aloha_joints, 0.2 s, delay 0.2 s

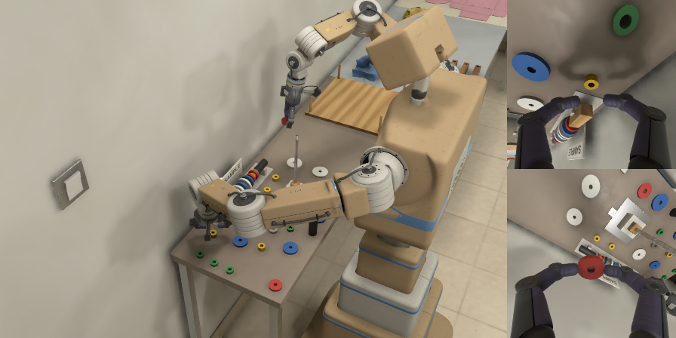R joints 119 10 -110 88 -70 21 47, 449 -110 233, 13 7 -99, -52 85 0, 33, tips 0 -26 130, 0 24 130. L joints 77 38 -92 68 -54 6 -30, 518 257 36, 21 -36 -91, 86 51 0, 31, tips 0 24 130, 0 -23 130. Torso joints 476. Base. Camera -219 1226 1275, 40 -66 -64, -87 -50 -2
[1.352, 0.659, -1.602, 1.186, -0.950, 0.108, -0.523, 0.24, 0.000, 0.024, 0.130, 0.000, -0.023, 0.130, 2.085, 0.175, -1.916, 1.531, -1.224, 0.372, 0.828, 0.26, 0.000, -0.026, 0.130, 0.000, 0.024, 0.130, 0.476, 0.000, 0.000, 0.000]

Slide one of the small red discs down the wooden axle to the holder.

[1.352, 0.658, -1.603, 1.183, -0.951, 0.108, -0.524, 0.25, 0.000, 0.024, 0.130, 0.000, -0.024, 0.130, 2.264, 0.033, -1.817, 1.565, -1.241, 0.559, 0.893, 0.15, 0.000, -0.023, 0.129, 0.000, 0.018, 0.128, 0.476, 0.000, 0.000, 0.000]
